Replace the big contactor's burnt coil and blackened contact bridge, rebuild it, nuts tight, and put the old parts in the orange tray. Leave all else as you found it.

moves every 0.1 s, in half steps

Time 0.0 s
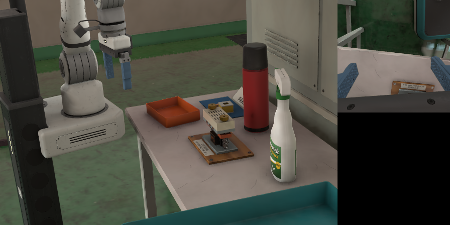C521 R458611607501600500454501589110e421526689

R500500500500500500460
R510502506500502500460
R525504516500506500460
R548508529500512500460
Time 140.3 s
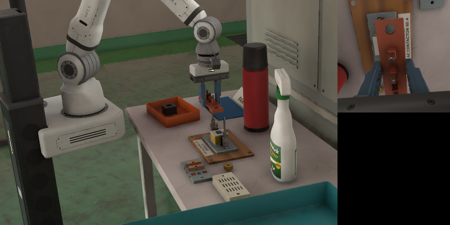C521 R523651659499600500403499474035e455535689

R527522503
R507516501
hold
hold
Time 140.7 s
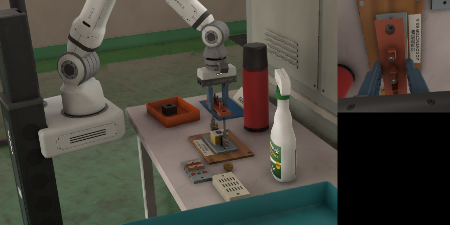C521 R526654660500600500403500474035e459538688

hold
R497508499
R498516501
R500524500
R500528500
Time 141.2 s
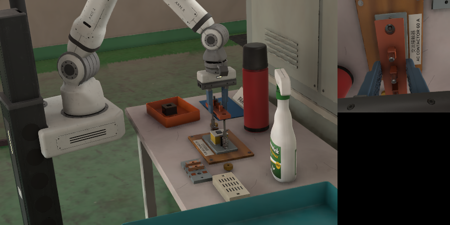C521 R526657660500600500403500474035e461538688

R500534500
R500538500
R500534500
R498528501
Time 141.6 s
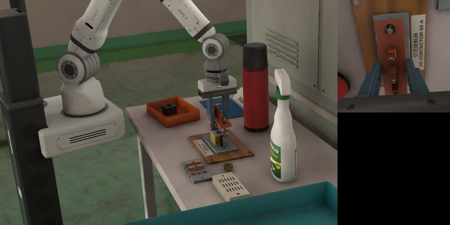C521 R526665660500600500403500474035e465541686

R498516501
hold
hold
hold
R500500500
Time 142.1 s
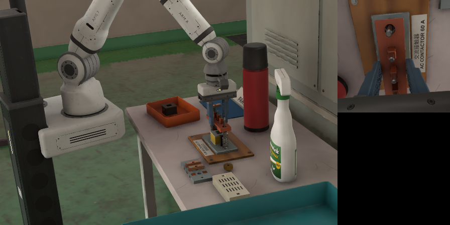C521 R526667660500600500403500474035e466542685

R500502500
R500504500
R500506500
hold
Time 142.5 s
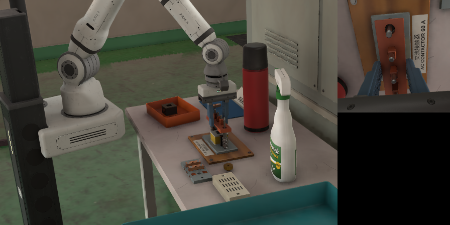C521 R526668660500600500403500474035e466542685

R498502501
R497500499
hold
R501498497
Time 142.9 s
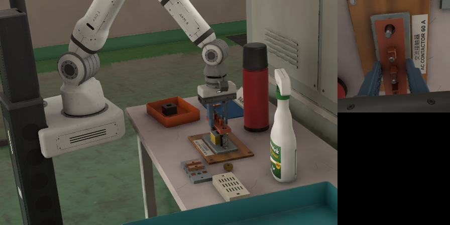C521 R526668660500600500403500474035e466542685

R503500496
R503500501
hold
R499498503
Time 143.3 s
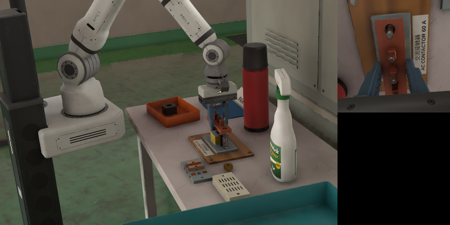C521 R526668660500600500403500474035e467543685

hold
R498502501
R497506499
R499510498
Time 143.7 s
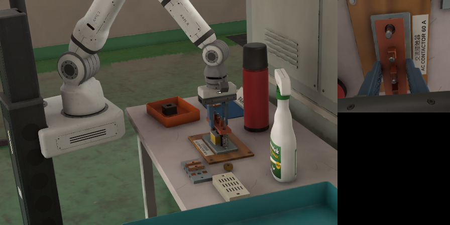C521 R526669660500600500403500474035e467543685

R500510500
R500510500
R500508500
R500508500
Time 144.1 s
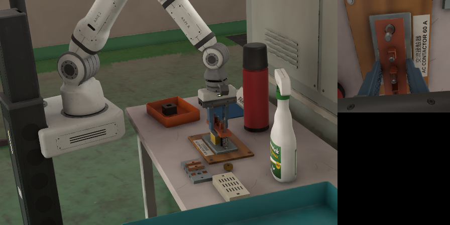C521 R526671660500600500403500474035e468544684

R500510500
R500508500
hold
hold
R500500500
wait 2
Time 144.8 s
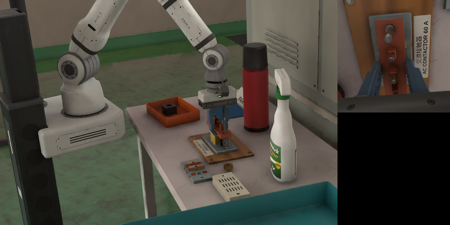C521 R526672660500600500403500474035e469544684

hold
R500498500
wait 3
R500500500500500500510
R500500500500500500509
hold
hold
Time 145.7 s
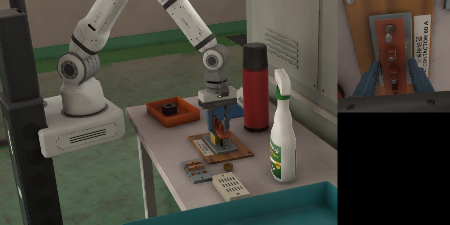C521 R526672660500600500403500474044e469544684

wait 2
R500482500500500500527
R500460500
R500426500
R497406495
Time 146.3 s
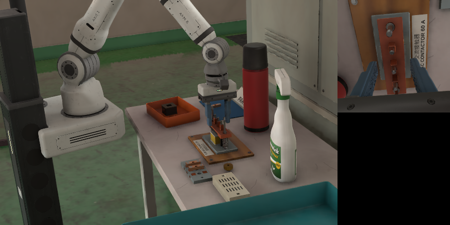C521 R526665660500600500403500474053e465541686

R486410471
R472432445
R460468419
R452498405
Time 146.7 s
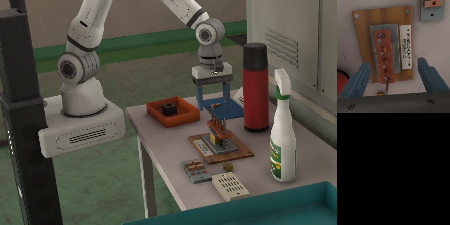C521 R521650650500600500403500474071e455536685

R450522400
R451534402
R454550409
R458564416
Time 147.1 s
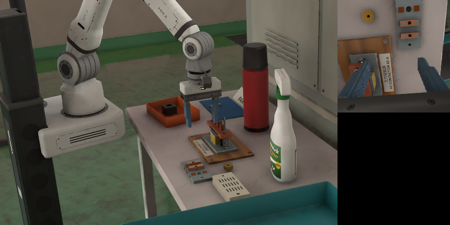C521 R511657630500600500403500474071e455539675

R466580430
R474586448
R484576470
R493556488
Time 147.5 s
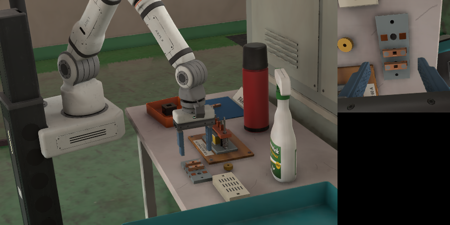C521 R506673619500600500403500474071e459547663

R498530496
hold
hold
hold
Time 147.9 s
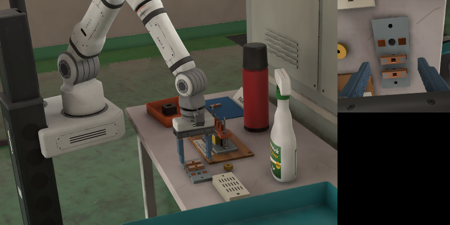C521 R506677618500600500403500474071e461549662

hold
hold
R501512502
R501526502
R501538502
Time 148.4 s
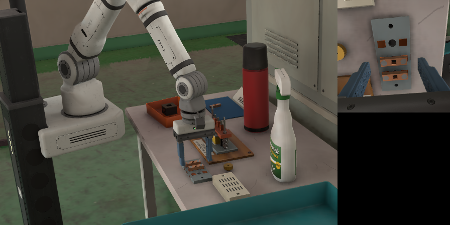C521 R506680619500600500403500474071e462550661

R500540500
R500534500
R500524500
R500512500
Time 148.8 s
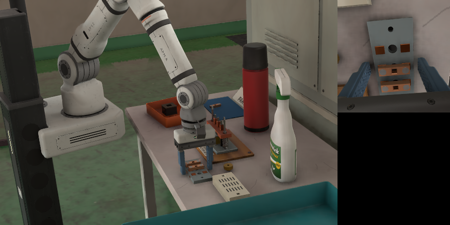C521 R506687619500600500403500474071e465554658

hold
hold
hold
R500500500500500500478
hold
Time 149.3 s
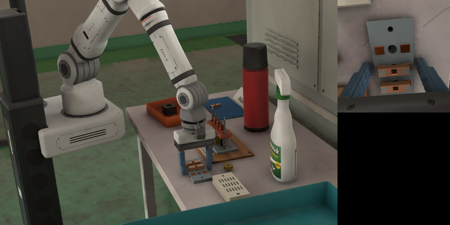C521 R506687619500600500403500474064e465554658

hold
hold
hold
hold
hold
R500500500500500500490
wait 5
R500484500
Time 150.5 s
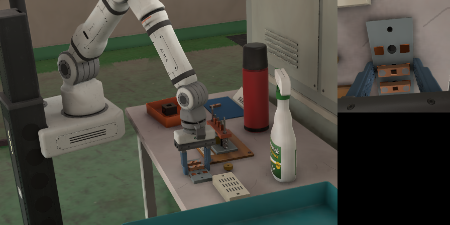C521 R506687619500600500403500474056e465554658

R501464502
R503438505
R504422511
R508414518
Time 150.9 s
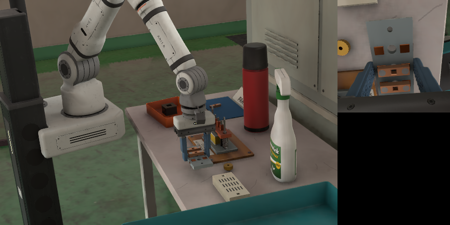C521 R506674620500600500403500474056e461548663

R513414527
R521418539
R526426547
R530436559
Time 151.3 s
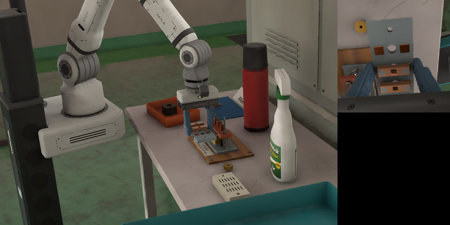C521 R510660627500600499403500474056e455541673

R533446564
R535456572
R537466576
R539478579
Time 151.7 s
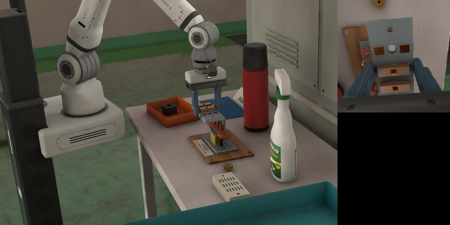C521 R518650643500600499403500474056e454536682

R541488578
R540504576
R536516569
R523526547
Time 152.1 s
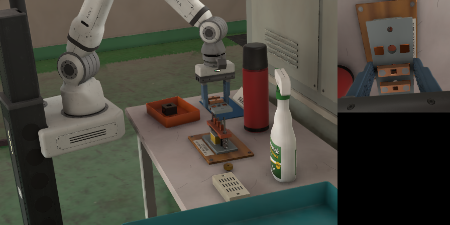C521 R525651658500600500403499474056e457536688

R511526524
R501518506
hold
hold
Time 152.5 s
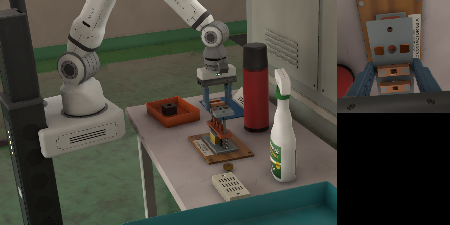C521 R526654660500600500403500474056e459537688

hold
R500500500
R500502500
R500506500
R500508500
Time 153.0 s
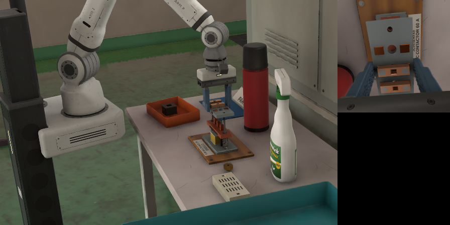C521 R526655660500600500403500474056e459538688

R500510500
R500510500
R500510500
R500510500
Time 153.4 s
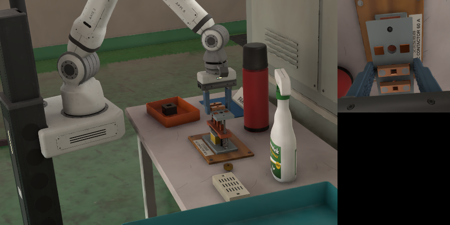C521 R526657660500600500403500474056e461538688

R500510500
R500510500
R498506501
R496504502
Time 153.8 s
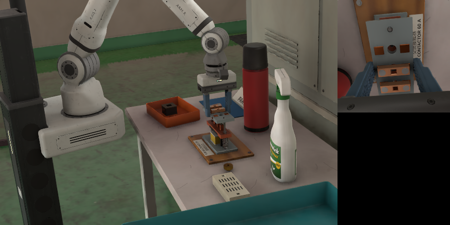C521 R526659660500600500403500474056e462539687

R498500501
R499500498
R501500497
R504500498
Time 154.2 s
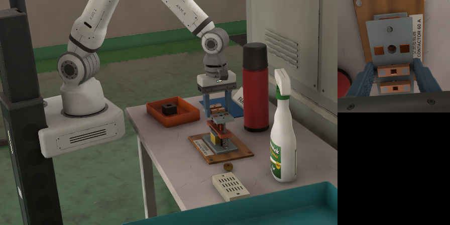C521 R526660660500600500403500474056e462539687

R503500501
R502500504
hold
R498498501
